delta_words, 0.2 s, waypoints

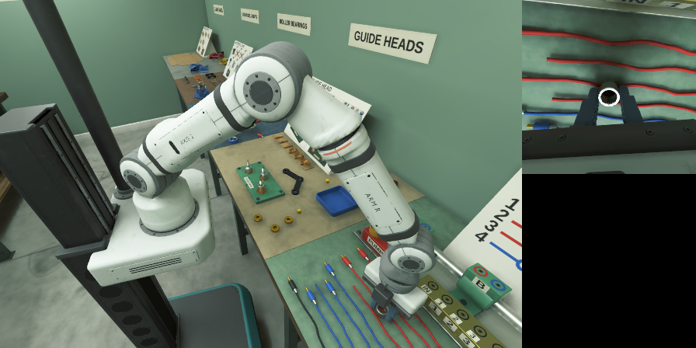R 243 617 290, 0 100 0, 54 0 -84, 27. Base. Camera 637, -4 59 80, 100 6 0

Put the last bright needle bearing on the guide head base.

R up 35 tipaway 0 close 11
